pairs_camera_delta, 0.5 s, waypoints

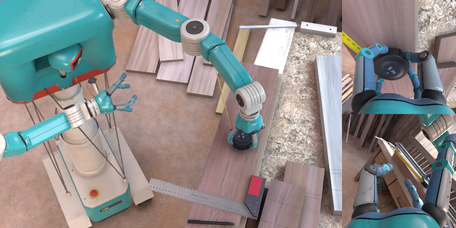R -142 -77 1667, 88 -40 25, 47 70 -54, 39, tips 0 -26 123, 94 0 111, 0 27 123, -96 0 109. L 252 75 1573, 9 60 79, 95 -30 12, 64, tips 0 21 122, 37 0 123, 0 -57 123, -31 0 123. Camera 1429, -5 -59 -80

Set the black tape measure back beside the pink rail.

R: position x=-3 y=-1 z=-3 rotation rx=-0.2 ry=-0.1 rz=+0.0 grip=-1 thumb thumb_x=+0 thumb_y=+0 thumb_z=+0 index index_x=+2 index_y=+0 index_z=-2 middle middle_x=+0 middle_y=+0 middle_z=+0 ring ring_x=+1 ring_y=+0 ring_z=+1 | L: position x=+2 y=+1 z=+2 rotation rx=+0.2 ry=+1.3 rz=+1.8 grip=-14 thumb thumb_x=+0 thumb_y=-12 thumb_z=-5 index index_x=-20 index_y=-3 index_z=-6 middle middle_x=+1 middle_y=+25 middle_z=-1 ring ring_x=+18 ring_y=-2 ring_z=-6
